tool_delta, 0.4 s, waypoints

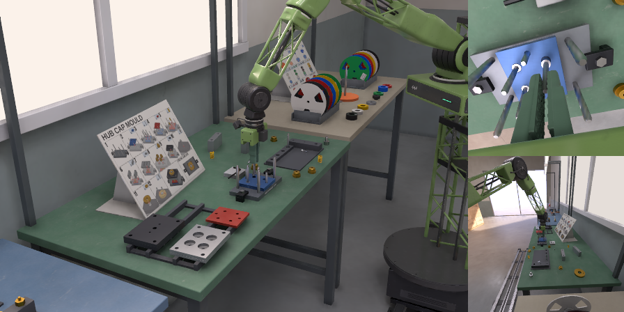R 59 710 1705, 0 100 0, 48 0 88, 7. Base. Camera 788, -1 37 93, 100 2 0

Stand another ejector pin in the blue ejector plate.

R499499511500500500493 B500500500
